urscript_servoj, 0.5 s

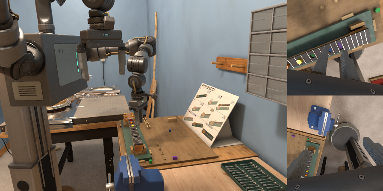R joints 152 39 -124 130 -68 41 -142, 382 -280 1342, 0 0 -100, -70 -72 0, 110. L joints 95 14 -111 118 -71 -5 -5, 412 106 1043, 0 1 -100, -31 -95 0, 25. Torso joints 905. Base. Camera 577 -877 1417, -13 96 -23, 99 13 -4
servoj([2.6569, 0.6871, -2.1674, 2.2666, -1.1882, 0.7156, -2.4717]) # right
rq_move(0) # right
servoj([1.6511, 0.2407, -1.9335, 2.0640, -1.2351, -0.0863, -0.0912]) # left
rq_move(196) # left
set_torso([0.905])
set_base([0.000, 0.000, 0.0000])

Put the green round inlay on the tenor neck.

servoj([2.6571, 0.6868, -2.1663, 2.2672, -1.1872, 0.7162, -2.4699]) # right
servoj([1.5747, -0.0338, -1.9816, 1.6051, -1.1587, -0.0065, -0.7206]) # left
set_base([0.000, 0.000, 0.0004])
